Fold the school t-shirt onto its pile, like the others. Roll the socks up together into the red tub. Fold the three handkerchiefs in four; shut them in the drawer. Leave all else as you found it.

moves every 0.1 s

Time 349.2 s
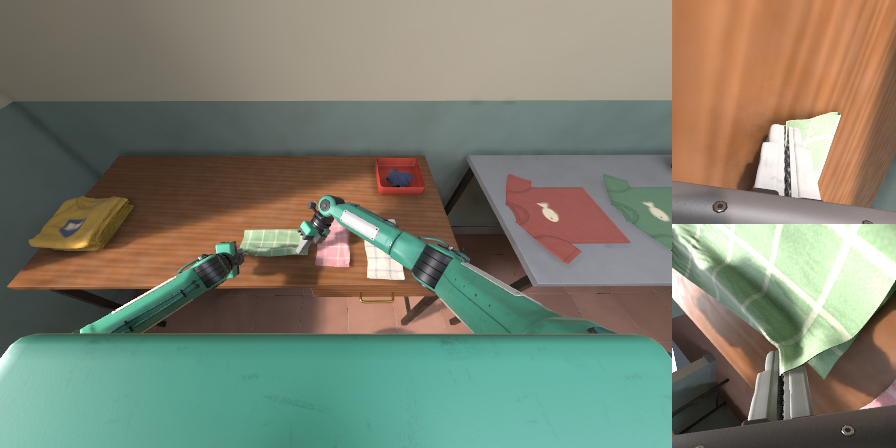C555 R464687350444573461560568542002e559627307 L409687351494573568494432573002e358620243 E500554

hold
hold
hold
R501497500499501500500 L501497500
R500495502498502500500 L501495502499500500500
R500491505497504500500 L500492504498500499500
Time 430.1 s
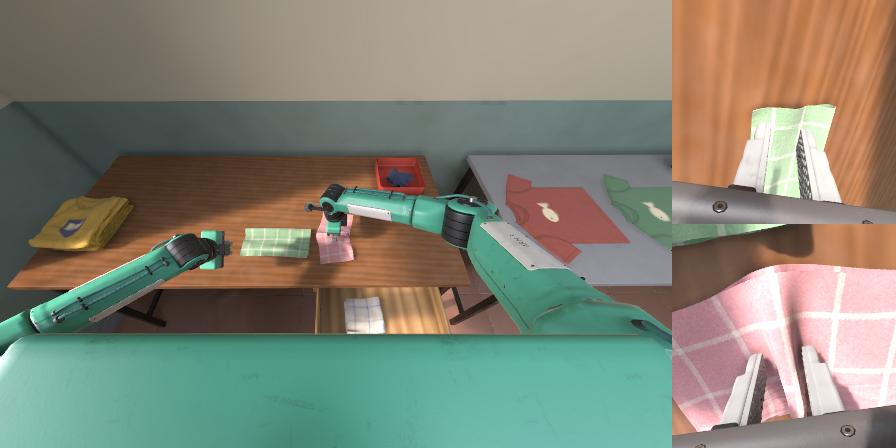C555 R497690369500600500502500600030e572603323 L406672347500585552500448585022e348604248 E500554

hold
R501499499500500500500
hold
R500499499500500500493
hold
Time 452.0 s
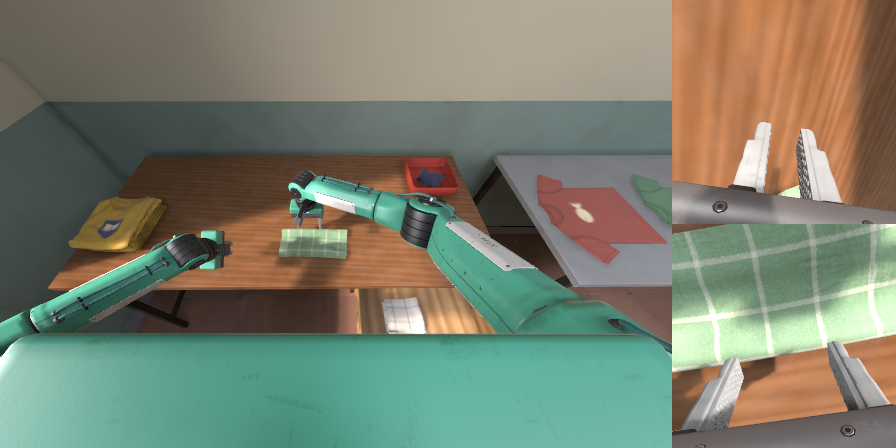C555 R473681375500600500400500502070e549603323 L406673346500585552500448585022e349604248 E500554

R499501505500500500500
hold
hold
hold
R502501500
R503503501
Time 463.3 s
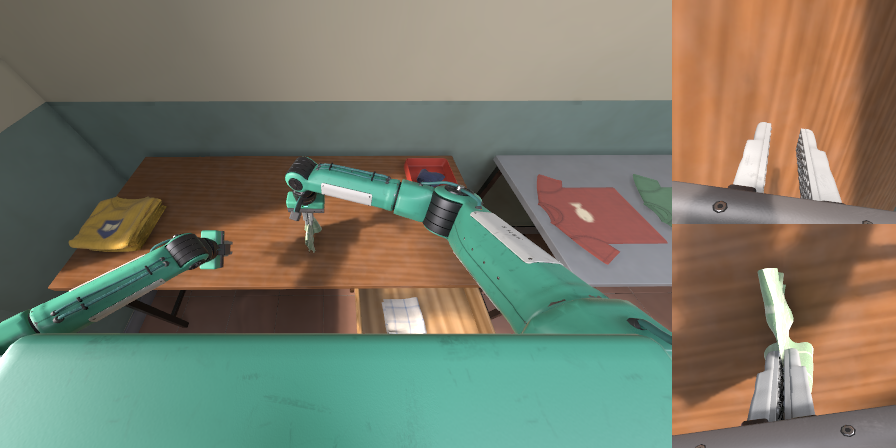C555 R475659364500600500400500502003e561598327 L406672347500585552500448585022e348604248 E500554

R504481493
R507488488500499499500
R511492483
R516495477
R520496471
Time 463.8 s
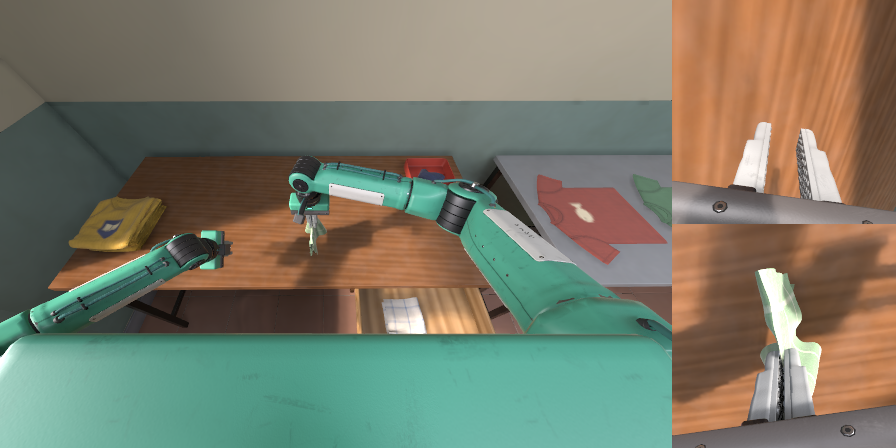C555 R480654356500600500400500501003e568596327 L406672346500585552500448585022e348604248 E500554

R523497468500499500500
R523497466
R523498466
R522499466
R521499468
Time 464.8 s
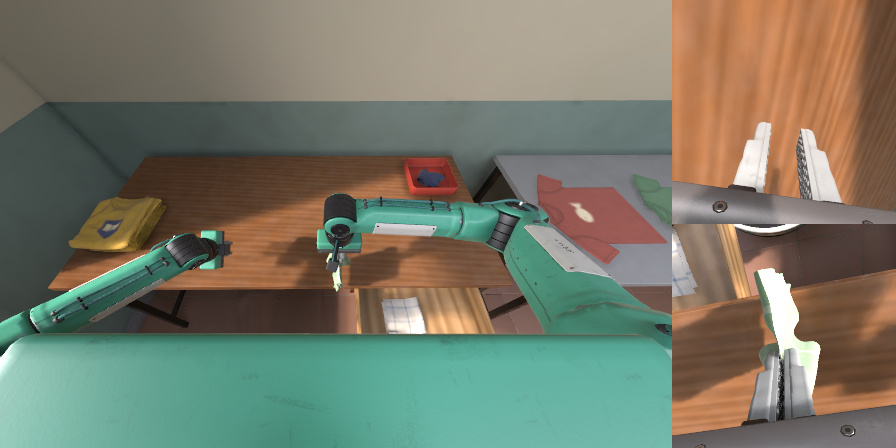C555 R501654324500600501400500500003e593601319 L406672347500585552500448585022e348604248 E500554

R518502471
R518503471
R518504471
R518504472
R518504472
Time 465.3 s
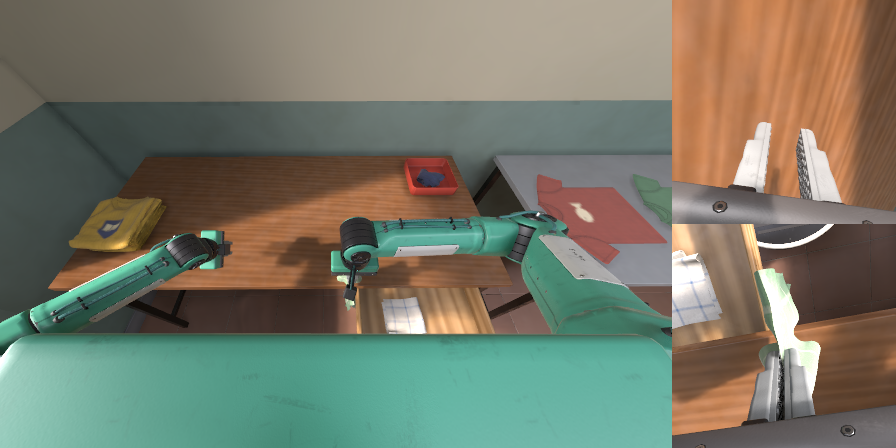C555 R510656310500600500400500500003e601604314 L406672347500585552500448585022e348604248 E500554

R518504472
R517505474
R514505477
R510503483
R507502490
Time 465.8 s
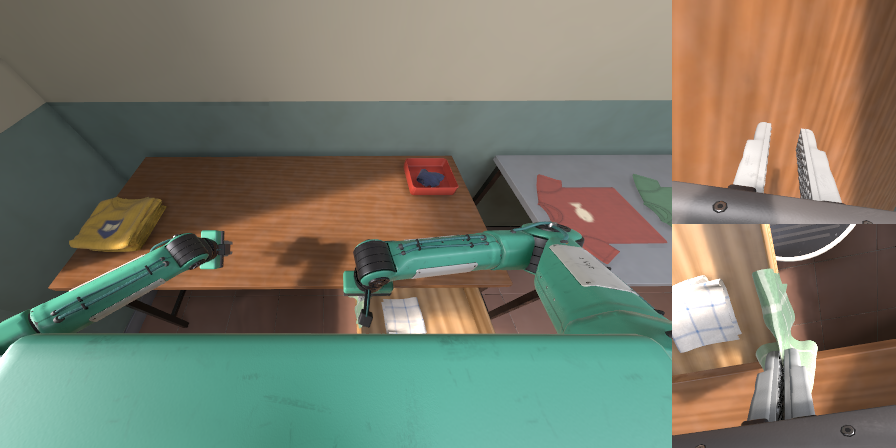C555 R516658299500600500400500500003e608606308 L406672347500585552500448585022e348604248 E500554

R504501495
hold
hold
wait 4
R502500496
R504502492
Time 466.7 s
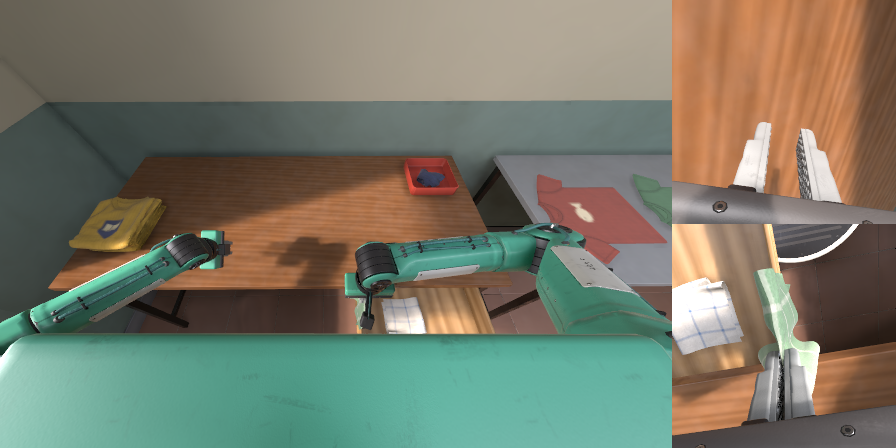C555 R517658298500600500400500500003e609607308 L406672347500585552500448585022e348604248 E500554

R508505486
R511508480
R512511475
R512514473
R511516473
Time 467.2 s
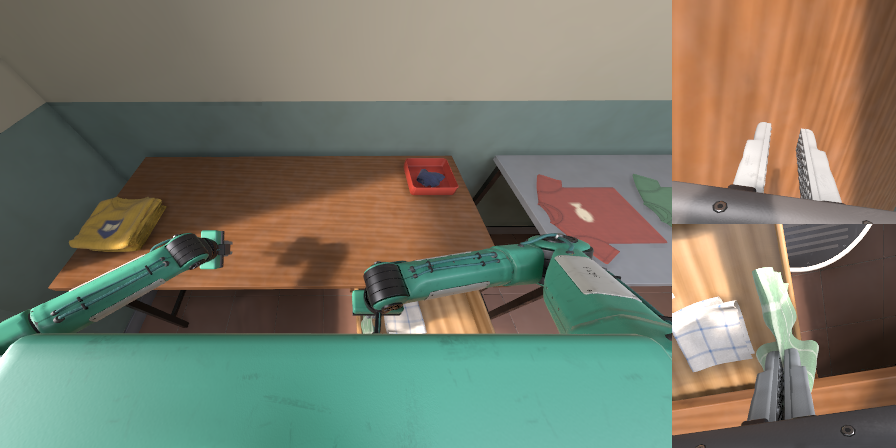C555 R521662289500600500400500500003e613610302 L406672347500585552500448585022e348604248 E500554

R510517474
R508518475
R506518475
R504520476
R503521477
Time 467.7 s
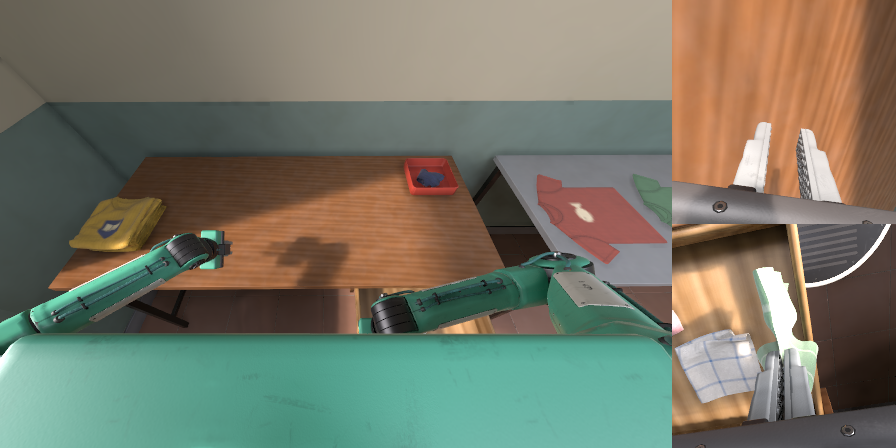C555 R525673275500600500400500499003e616616294 L406672347500585552500448585022e348604248 E500554

R502521481
R502519484
R501515488
R501509493
R500504497
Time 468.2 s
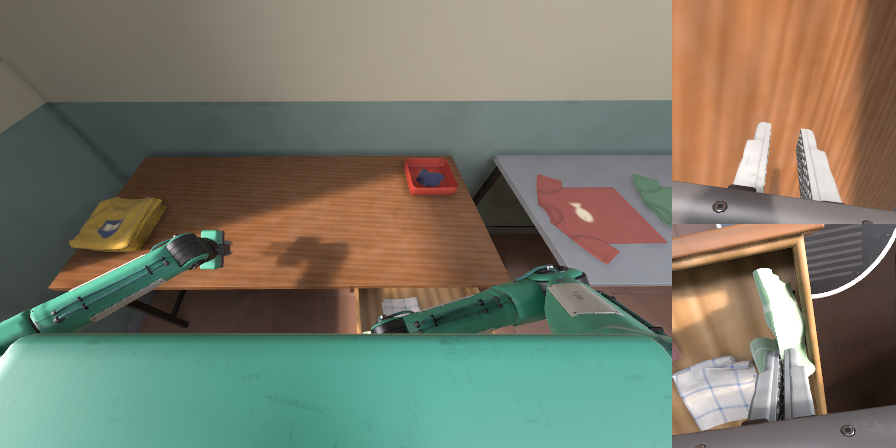C555 R526682268500600500400500499003e615620290 L406672347500585552500448585022e348604249 E500554

hold
hold
R501499499
hold
hold
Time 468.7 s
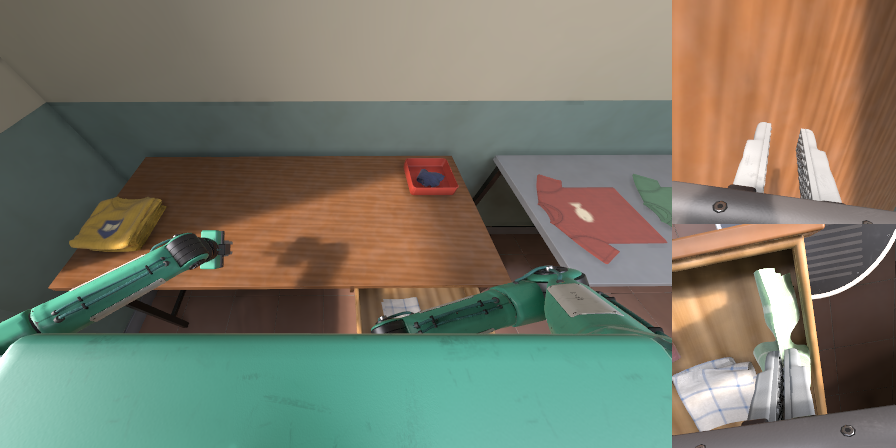C555 R526682268500600500400500499003e615621290 L406672347500585552500448585022e348604249 E500554

hold
R501502499
R501505499500500501500
R502510499500500502500
R504514500500500503500
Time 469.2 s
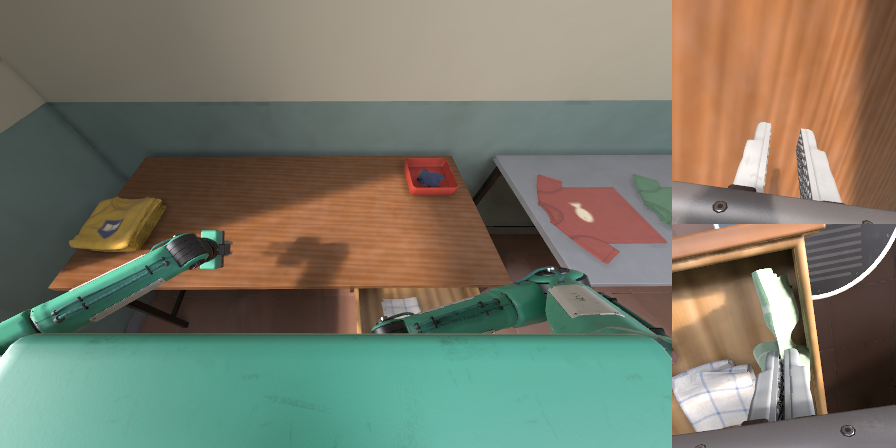C555 R526684268499600500400499499003e616621289 L406672347500585552500448585022e348604248 E500554

R506517500500500504500
R508518499500500505500
R510516498500500508500
R513514499500500510500
R515513500500501511500
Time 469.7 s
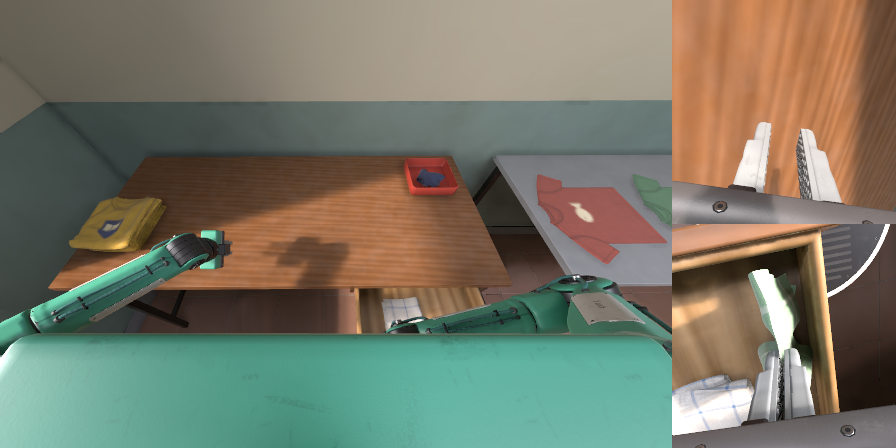C555 R530693268488599500401488500003e626616282 L406672347500585552500448585022e348604249 E500554

R516512500500500511500
R516512500501500512500
R516512499501500512500
R515512499500500512500
R515512500500500512500
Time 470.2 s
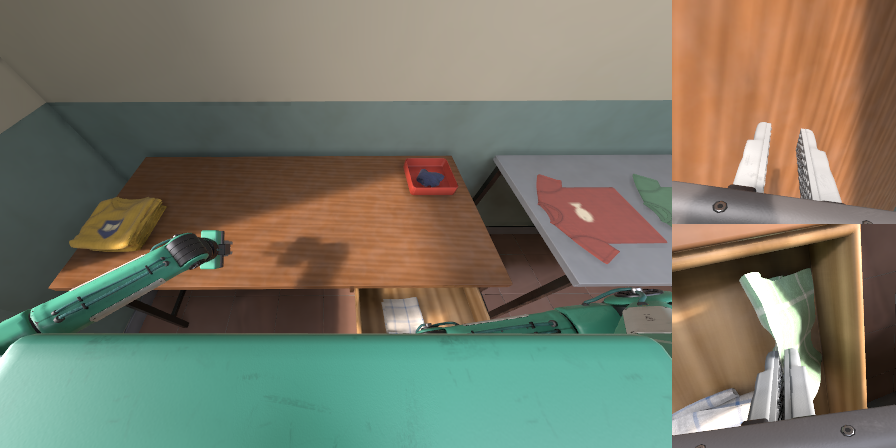C555 R538700268468595500405468500003e639607272 L406672347500585552500448585022e348604249 E500554

R515513500500500512500
R515513500500500511500
R514512499500500511500
R515511499500500511500
R516511499500500509500
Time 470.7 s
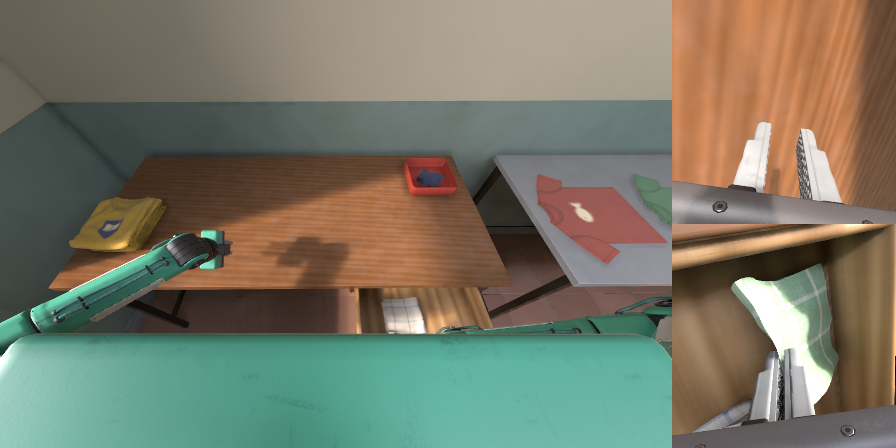C555 R545706268449586500414449500003e645600266 L406672347500585552500448585022e348604249 E500554

R517512500500500507500
R516512500500500505500
R516511500500500505500
R517511499500500504500
R518511499500500503500
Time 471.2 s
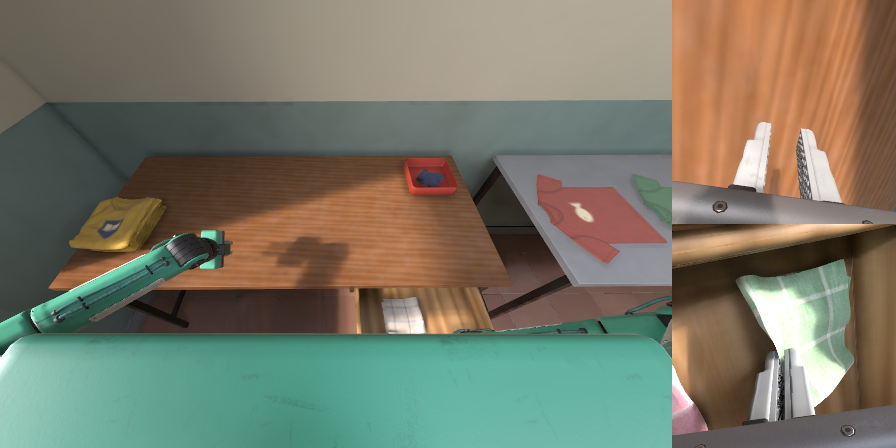C555 R554713268441580499420441500003e646597266 L406672347500585552500448585022e348604249 E500554

R516510500
R514508500
R511506499
R507503499
hold
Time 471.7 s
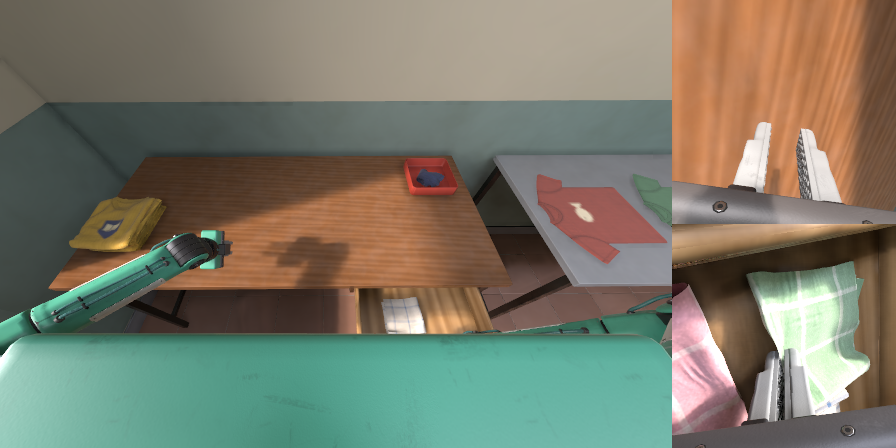C555 R561717268440580499420440500003e647596267 L406672347500585552500448585022e348604249 E500554

hold
R500500499
hold
hold
hold
R499499499
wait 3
R498499499501500500510
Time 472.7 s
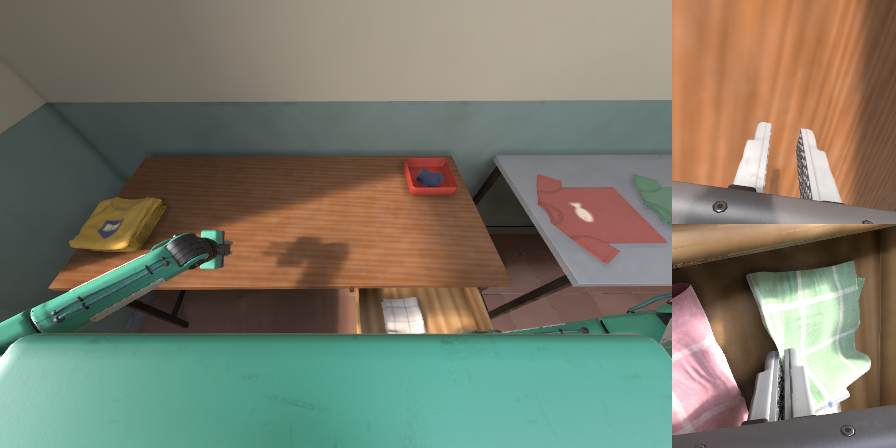C555 R561717268440580499420440500003e646596267 L406672347500585552500448585022e348604249 E500554

R497498499501500500516
R497496499
R500495500
R506495500
R511495499
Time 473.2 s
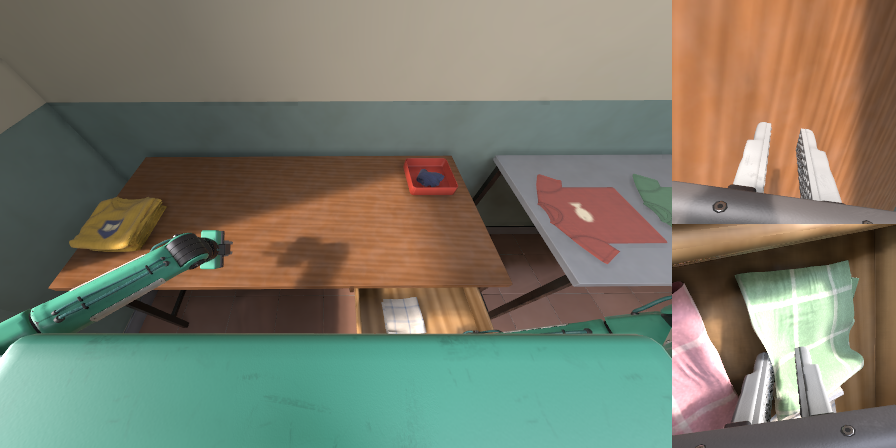C555 R561715268440580500420440499019e647595266 L406672347500585552500448585022e348604249 E500554

R512493499
R510492499
R508491499
R506492499
R504493500
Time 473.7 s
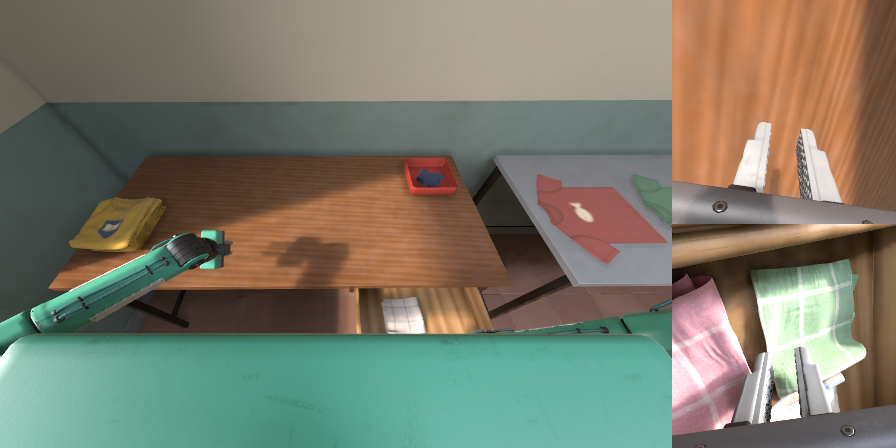C555 R566711268440580500420440499019e650589266 L406672347500585552500448585022e348604249 E500554

R502495499
hold
hold
hold
R501496499499501499500
R503491499498502497504
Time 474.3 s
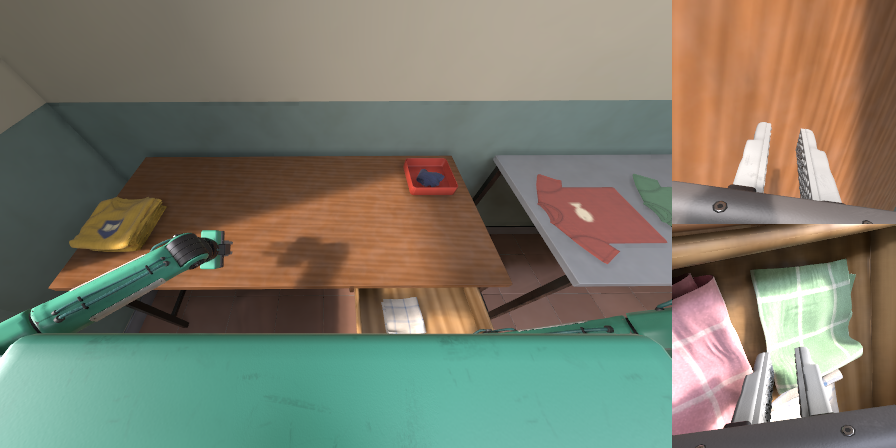C555 R566710268440580500420440500019e650588266 L406672347500585552500448585022e348604249 E500554

R505482500498504494500
R508475499497505491500
R511469499496508490500
R513466499495510490503e513471478
R515464498494512491500e514472465
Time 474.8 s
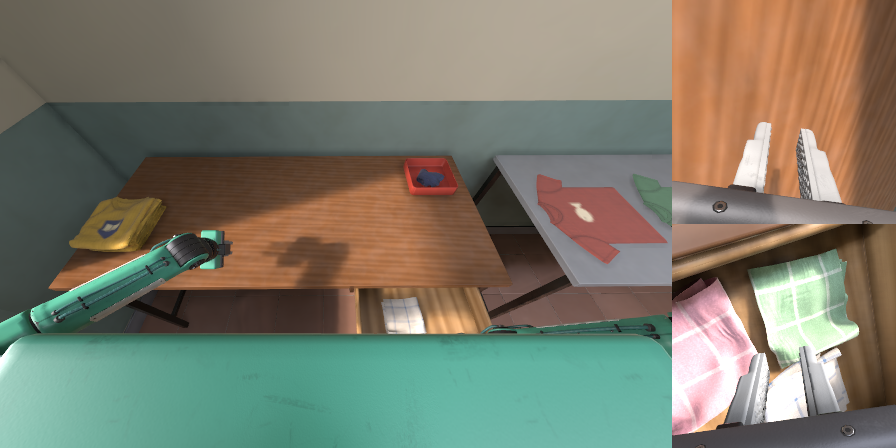C555 R571696268453588501413453514026e655576260 L406672347500585552500448585022e348604248 E500554

R516464497493514492500e512474460
R518465496494514492500e510473460
R519465496494514492500e507473460
R518468497495513493500
R516474496495511494503
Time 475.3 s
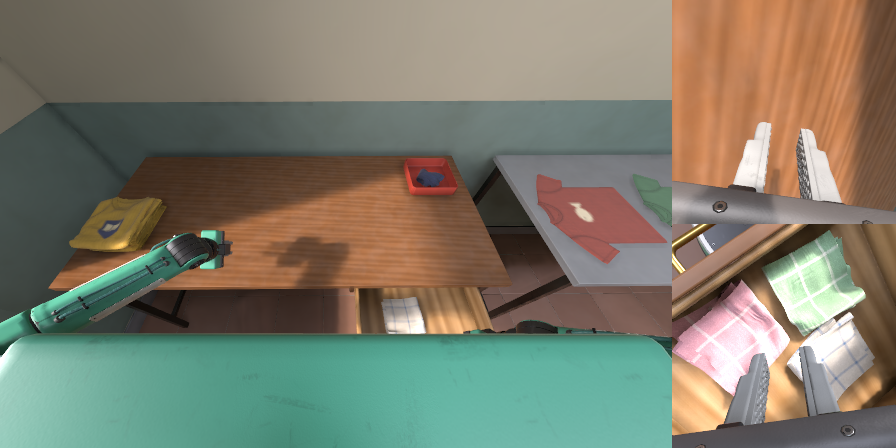C555 R580678267466594501414469540026e660562239 L406672347500585552500448585022e348604249 E500554

R512481497497508496500
R508488498498505498500
R504495499499502499500
hold
hold
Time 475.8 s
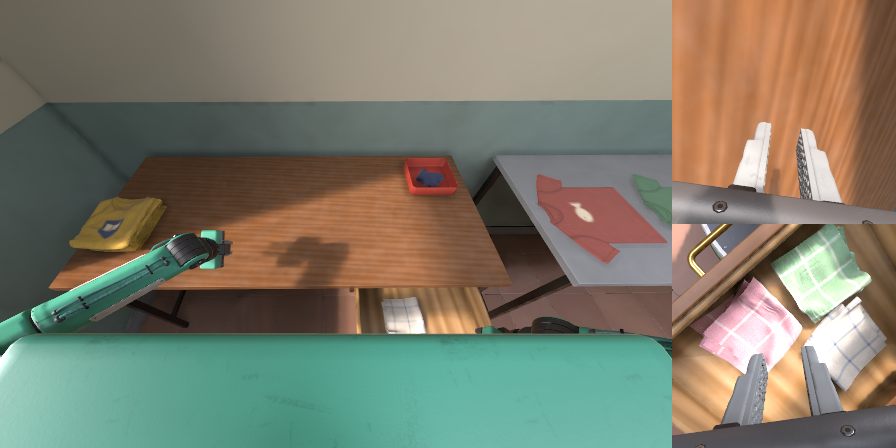C555 R584673266470595500416474548029e660557233 L406672347500585552500448585022e348604249 E500554

hold
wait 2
R499500497500502500500
R498501495500504499500
R497502492501507499500
R496504488501510498500
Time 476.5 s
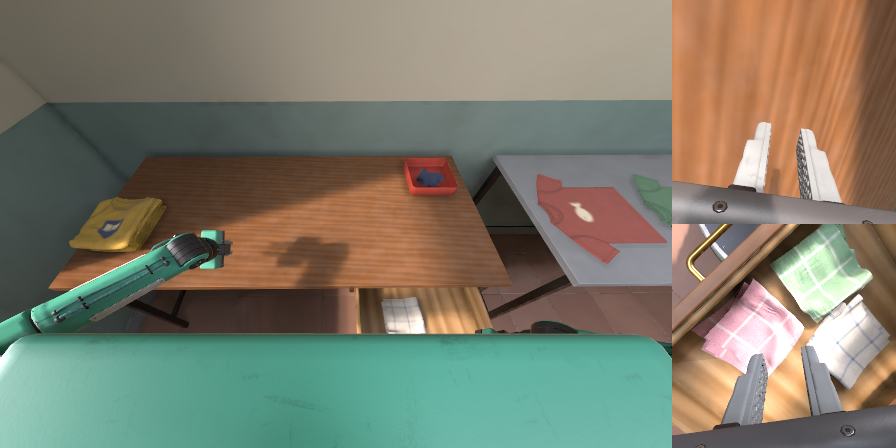C555 R584674265471596502419474552029e660557233 L406672347500585552500448585022e348604249 E500554

R495506484501513498500
R495508482501515497500
R494509482502516497500
R494509481502516497500
R493509481501516498500
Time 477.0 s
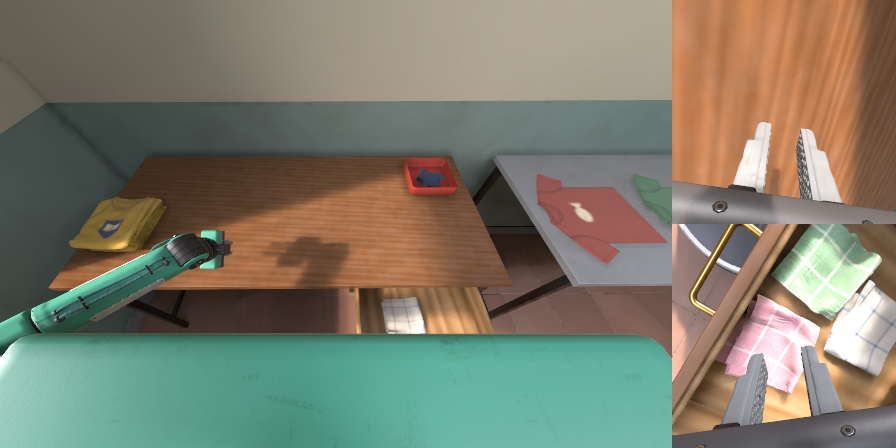C555 R581678256478597511433476571029e660561237 L406672347500585552500448585022e348604249 E500554

R494510480501516498500e498519513 Le500500500
R494511480502516497500e497524512
R493511477502517497500e496528511
R492511478502517498500
R493511478503516498500
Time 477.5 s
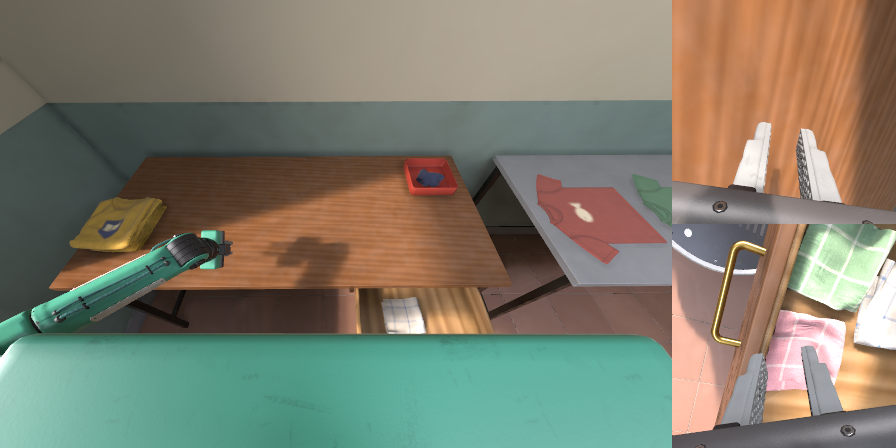C555 R577683246486597519455477586029e658574244 L406673347500585552500448585022e348604249 E500554

R492511475504516499500
R490511472506515500500
R489512470507515501500
R489513469507515501500
R491514472506515501500
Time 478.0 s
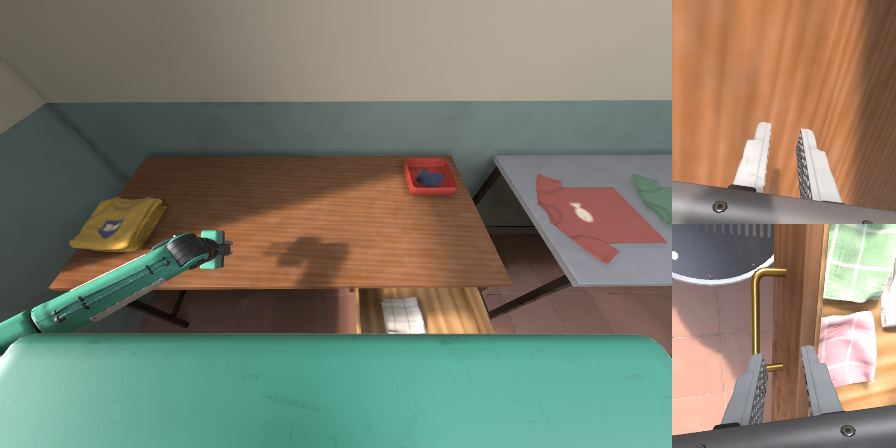C555 R572690232493594532480467592029e652594244 L406673347500585552500448585022e348604249 E500554

R492515476506515500500
R495517485506513500500
R497520493505511500500
R500523502e490518502
R500524508e493512508
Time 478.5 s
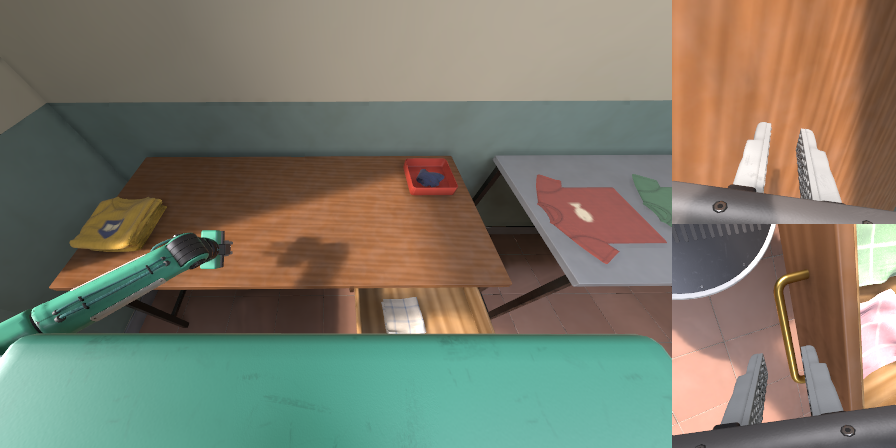C555 R570699226500591541500459591029e645609240 L406672347500585552500448585022e348604249 E500554

R501519509
R501513506
R500506503
hold
hold
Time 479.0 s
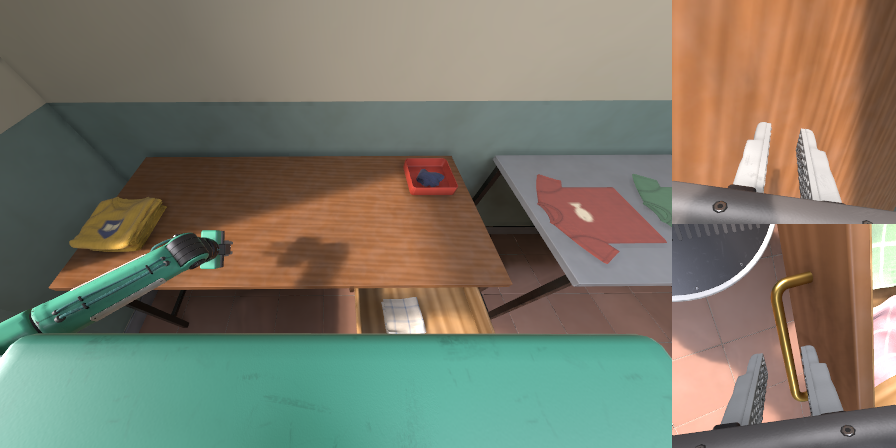C555 R570705229500591541499459591029e643611242 L406672347500585552500448585022e348604249 E500554

hold
R500503501
R500506502
R500512505
R500516508
R500518509
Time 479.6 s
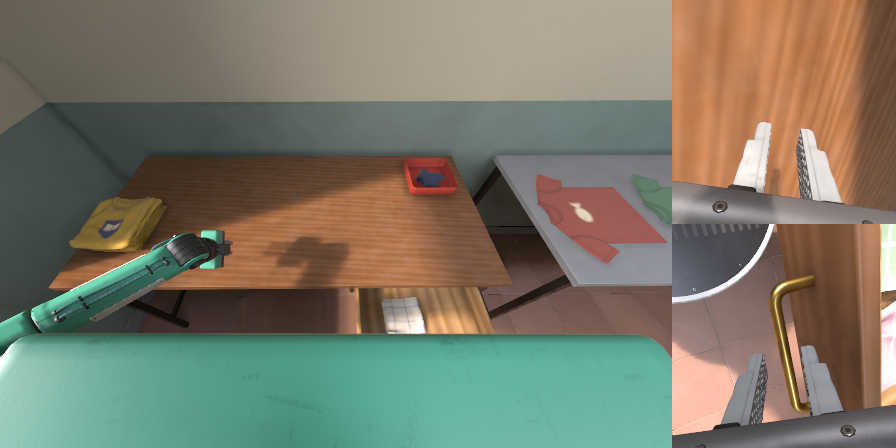C555 R570710231500591541499459591029e642613243 L406672347500585552500448585022e348604249 E500554

R500516508500501500497
R500512505
R501507503500500500500
R500503501
R500501500
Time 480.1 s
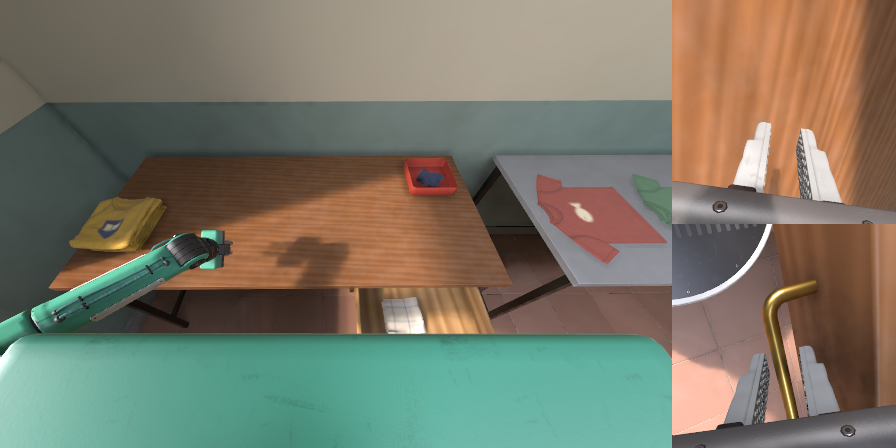C555 R570716234500591541500459591026e641615244 L406672347500585552500448585022e348604249 E500554

hold
R501500499500500500483
hold
R500499499
hold
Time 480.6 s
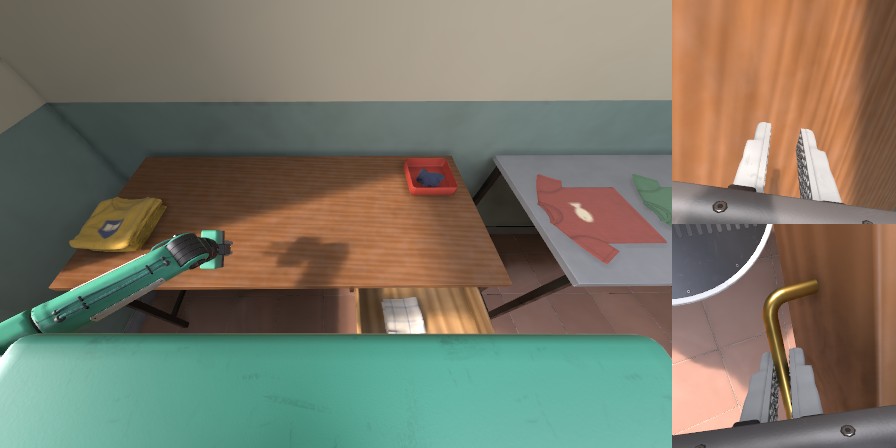C555 R570716234500591541500459591010e641615244 L406672347500585552500448585022e348604249 E500554

hold
R500499499500500500495
R500499499500500500495
R500499499500501501495
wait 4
R500499501
R500499504
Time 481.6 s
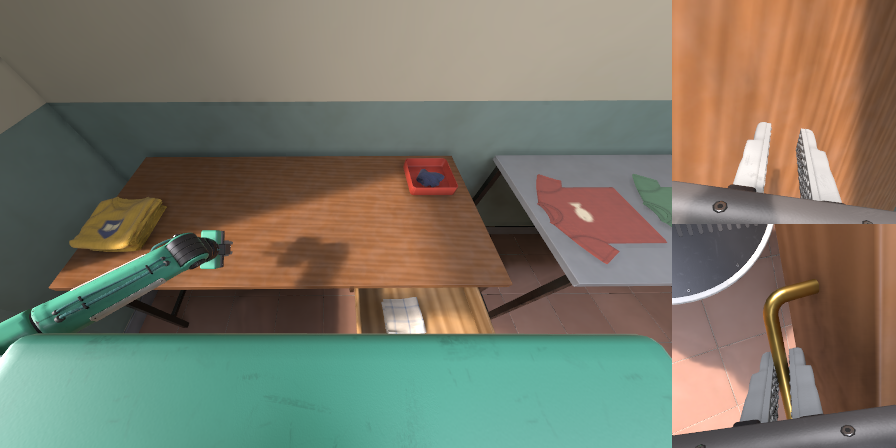C555 R570716234500591540499460591010e641615244 L406672347500585552500448585022e348604249 E500554

R500499509501501501500e500499506
R500499516502501501500
R500499522503501501500
R500499524
R500499525504502500500
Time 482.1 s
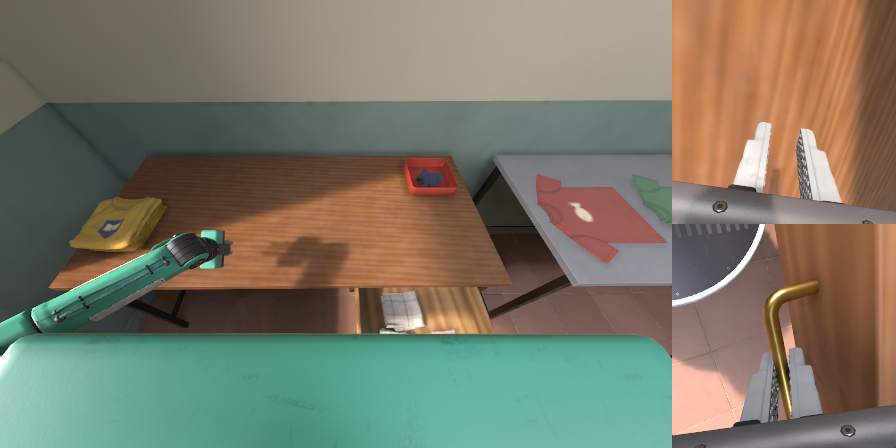C555 R570716241499591541499459591010e641614247 L406672347500585552500448585022e348604249 E500554

R500499525
R500499525504502500500
R500499525
R500499526504501500500e500498509
R500499525e500498510
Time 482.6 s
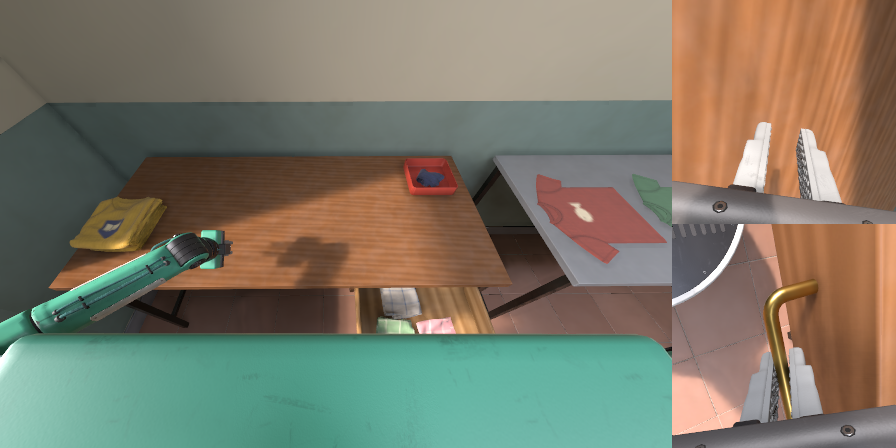C555 R570716251500589545498455589010e642613250 L406672347500585552500448585022e348604249 E500554

R500498523503502501500e500498508
R500498520503502501500
R500498516
R500499512
R500499508502501500500
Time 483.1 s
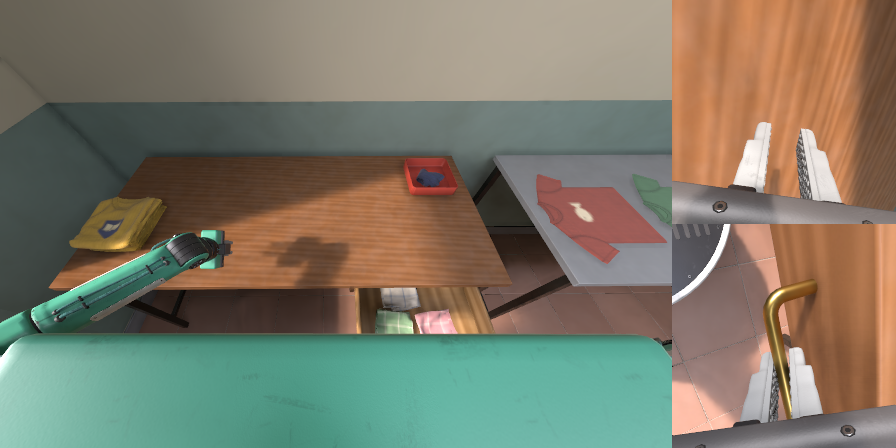C555 R570716257499589546499454589010e642612253 L406672347500585552500448585022e348604249 E500554

hold
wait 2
R500499506502502500500
R500499509
R500498514
R500498518503501500500
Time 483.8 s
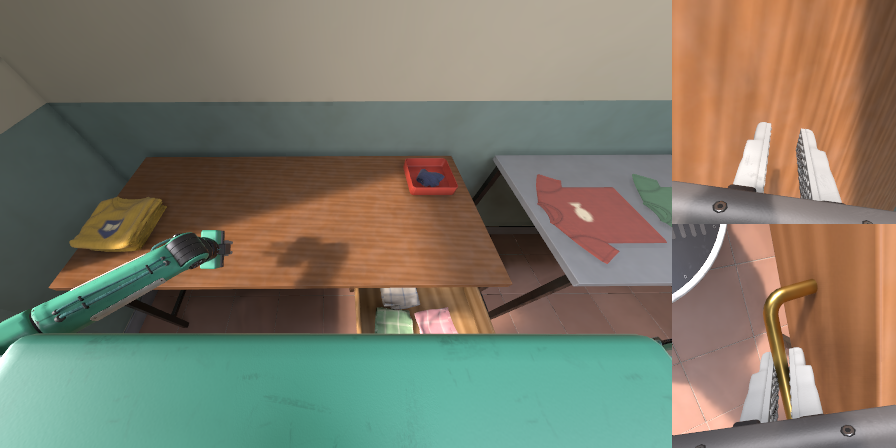C555 R570716259500588547499453588010e642612253 L406672347500585552500448585022e348604249 E500554

R500498522
R500498524504502501500
R500498525504502501500
R500498524504502500500
R501498524e498499509
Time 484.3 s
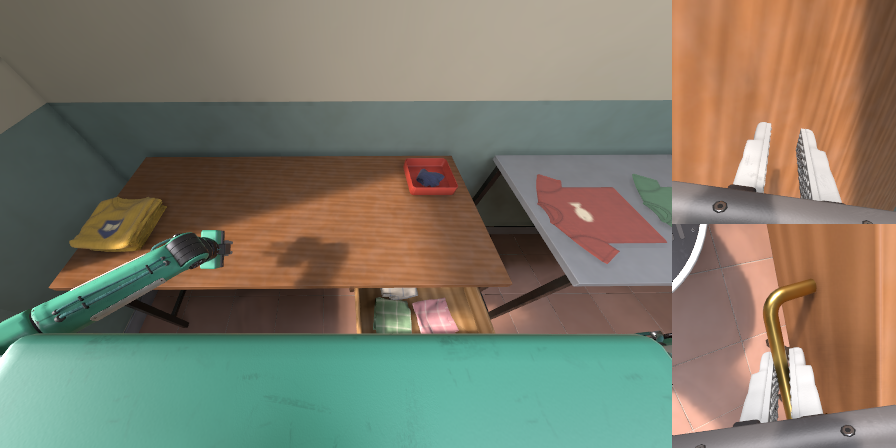C555 R570716268499587550499450587010e642611255 L406672347500585552500448585022e348604249 E500554

R500498525504501500500e499498510
R500498526
R501498525503502500500
R501498525504502500500
R501498525
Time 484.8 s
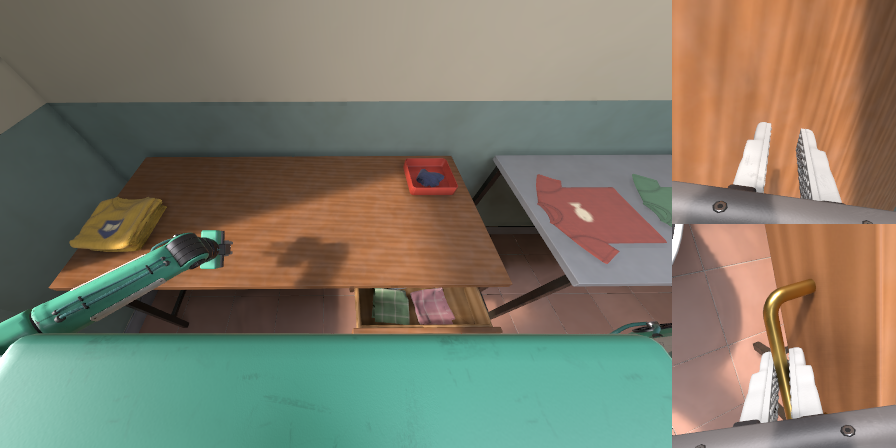C555 R570716279500585553499447585010e641610259 L406672347500585552500448585022e348604249 E500554

R501498525504501501500
R501498525
R501498525503502500500
R501498525503502500500
R501498525e497499510
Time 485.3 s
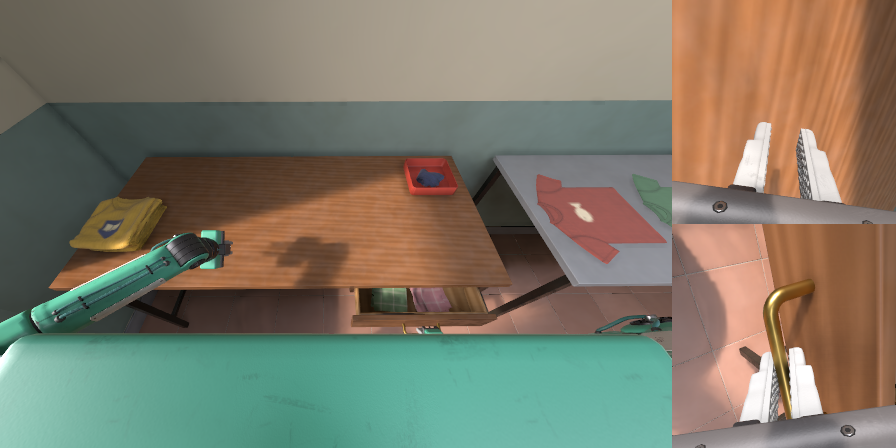C555 R570716289499583555499445583010e641610262 L406672347500585552500448585022e348604249 E500554

R501498524503502500500e497499510
R501498525e498499509
R501498525503501500500e498500508
R501498525e498499508
R501498524503502501500e498499507
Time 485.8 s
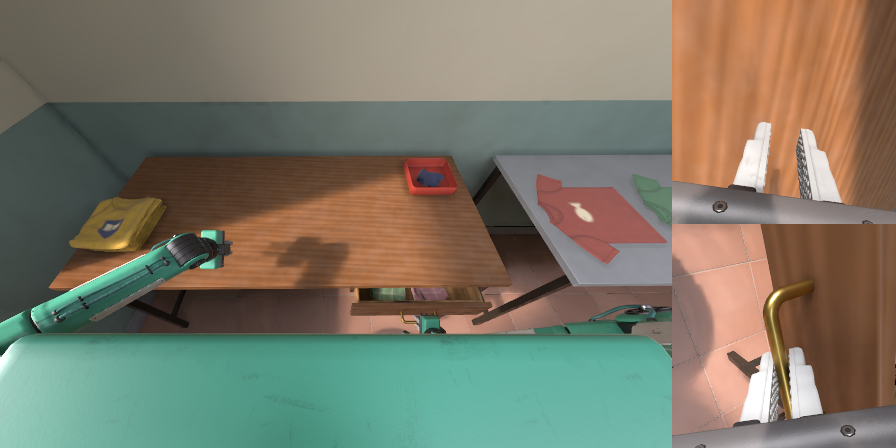C555 R570716299499582557499443582010e640609266 L406672347500585552500448585022e348604249 E500554

R501498525
R501497525503502500500
R501497525
R501497524503501500500
R501497522
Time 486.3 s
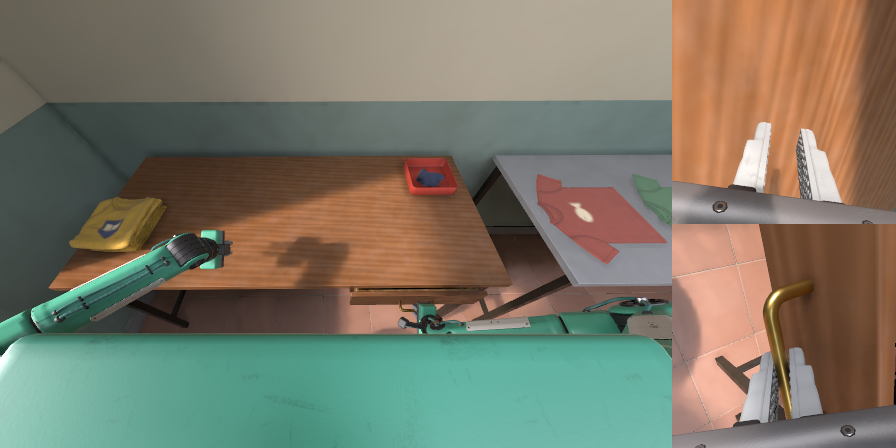C555 R570716308499581558499442581010e639609269 L406672347500585552500448585022e348604249 E500554

R501497520
R501497517503502500500
R501497513
hold
hold
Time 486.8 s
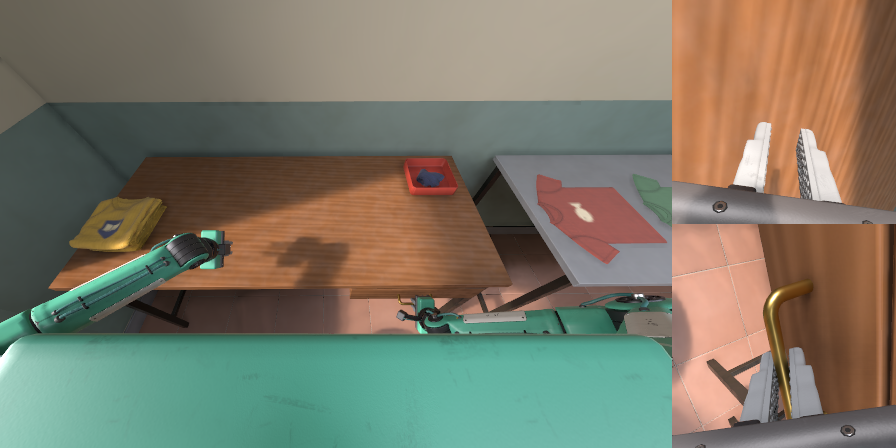C555 R570716313500580560499440580010e638609270 L406672347500585552500448585022e348604249 E500554

hold
R501497506
hold
R501497508
R501497509
R501497510
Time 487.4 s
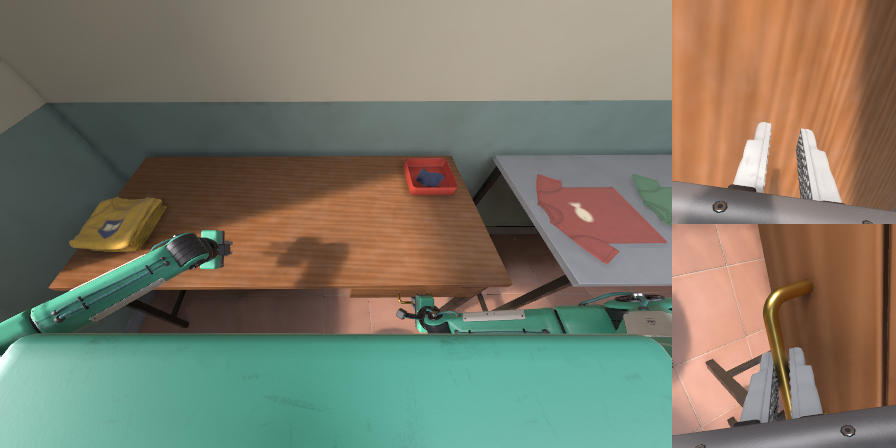C555 R570716315500580560499440580010e638609271 L406672347500585552500448585022e348604249 E500554

R501497510
hold
R501497510
hold
R501497510502501501500
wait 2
R501497507
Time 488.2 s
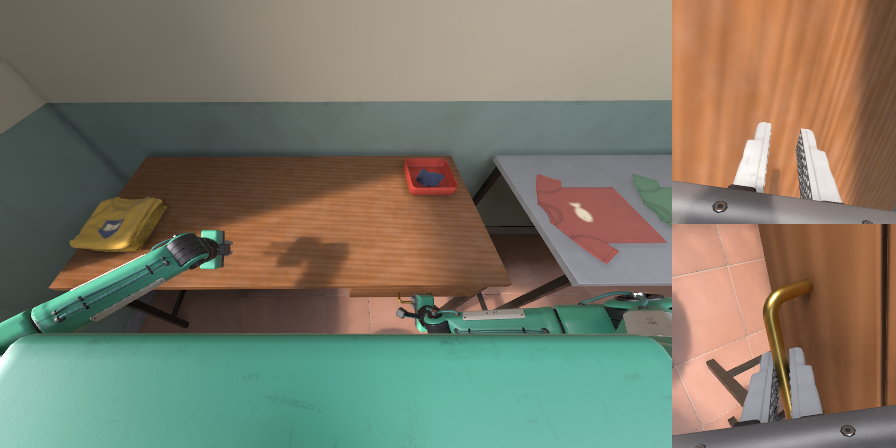C555 R570716315500581559499441581010e638609271 L406672347500585552500448585022e348604249 E500554

R501497504
R501497502e500499502
R501497500501501500509
hold
R501497499501501500518
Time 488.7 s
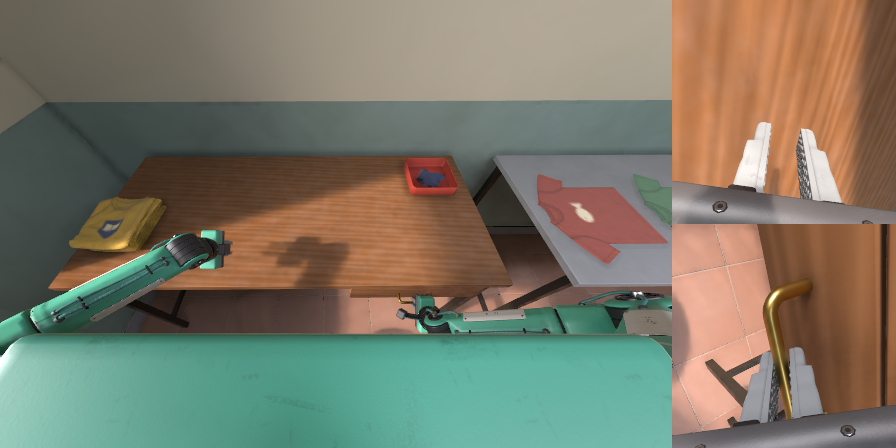C555 R570716314500580560499440580010e638609271 L406672347500585552500448585022e348604248 E500554

hold
hold
R500500499
hold
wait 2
R500496497
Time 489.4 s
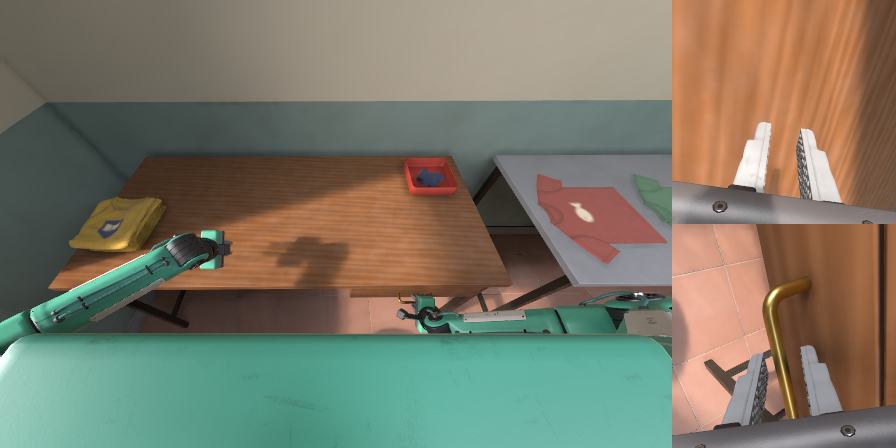C555 R570715314500580560499440580028e638609271 L406672347500585552500448585022e348604249 E500554

R500492494
R500486489
R501481484
R501476480
R501472479500500501509
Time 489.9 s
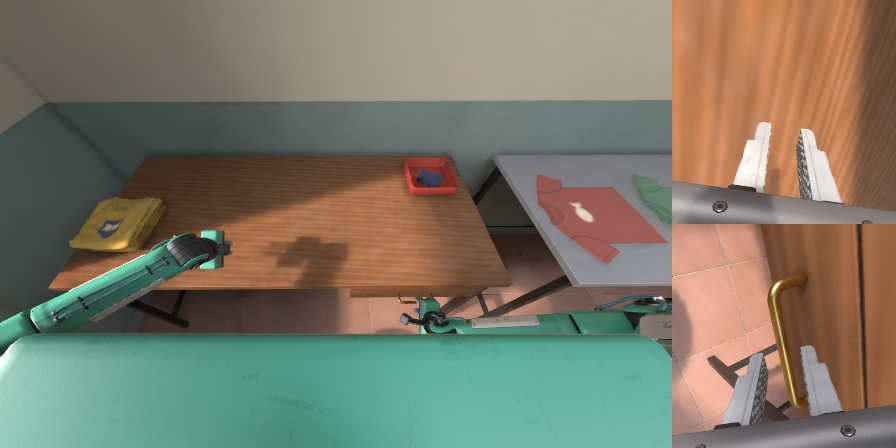C555 R570707308500580560499440580028e642605267 L406672347500585552500448585022e348604249 E500554

R501470479
R502470479501500500508
R504471479e511483491
R506470480500500500509
R508470481
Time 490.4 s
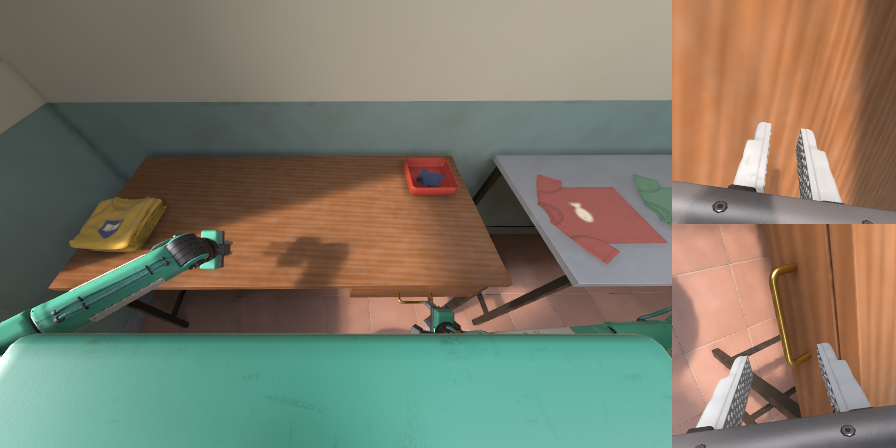C555 R571692298499580561500439580054e648596261 L406672347500585552500448585022e348604249 E500554

R509470480500500500508
R510470480
R511470482500500500506
R511472484
R510476486
